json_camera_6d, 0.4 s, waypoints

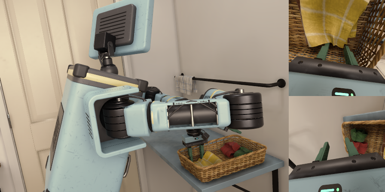R 418 127 1001, 83 43 36, -44 90 -4, 49. L 253 300 1124, 14 98 18, -97 17 -19, 46. Base. Camera 1352, -13 -98 -17
{"right": {"position": [0.418, 0.127, 1.001], "rotation": [0.341, 0.122, -0.932, -0.443, 0.896, -0.045], "gripper": 0.049}, "left": {"position": [0.253, 0.300, 1.124], "rotation": [0.217, 0.143, -0.966, -0.967, 0.169, -0.192], "gripper": 0.046}, "base": [0.000, 0.000, 0.000]}

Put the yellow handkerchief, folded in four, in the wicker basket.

{"right": {"position": [0.418, 0.127, 1.001], "rotation": [0.341, 0.122, -0.932, -0.442, 0.896, -0.045], "gripper": 0.049}, "left": {"position": [0.253, 0.302, 1.120], "rotation": [0.224, 0.143, -0.964, -0.960, 0.201, -0.194], "gripper": 0.046}, "base": [0.000, 0.000, 0.000]}
